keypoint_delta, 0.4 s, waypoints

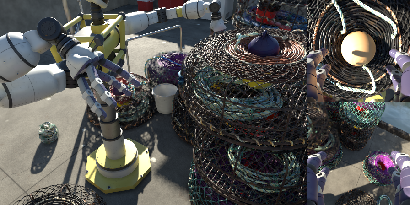R -158 483 750, 67 65 -35, -25 -24 -94, 202, tips 29 -117 235, 29 116 235, -29 116 235, -29 -116 235. L 520 832 2010, 17 98 -6, 18 -9 -98, 197, tips 29 111 235, 29 -111 235, -29 -111 235, -29 111 235. Camera 1676, -4 57 82, 100 7 0

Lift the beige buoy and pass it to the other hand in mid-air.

R501500500500501501501501501i500500500m500500500 L533577487468523538475486491t500492502i500513503m500513503r500487503
